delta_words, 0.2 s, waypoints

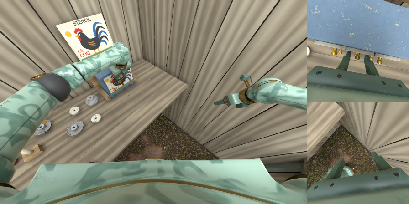R 389 466 321, -10 91 41, 97 0 24, 82. L -214 448 509, -31 91 29, 68 0 73, 40. Base. Camera 1454, 0 83 57, 100 0 0

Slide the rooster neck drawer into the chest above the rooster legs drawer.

R right 0 L right 3 near 3 tipaway 0 B500500500
